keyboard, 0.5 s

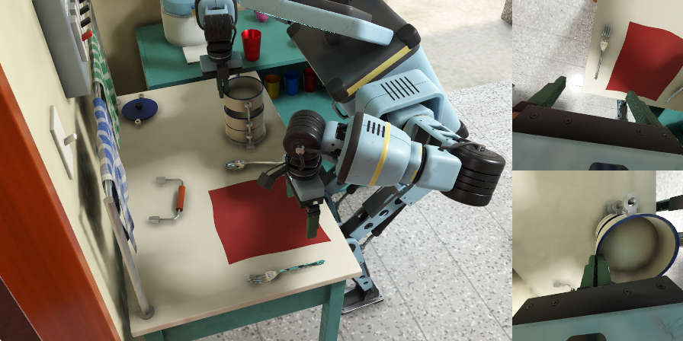R -122 858 1230, 0 100 0, 98 0 21, 3. L 69 801 712, 0 100 0, -28 0 96, 110. Base. Camera 1145, -2 69 72, 100 3 0

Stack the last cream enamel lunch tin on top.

R> f14 x3
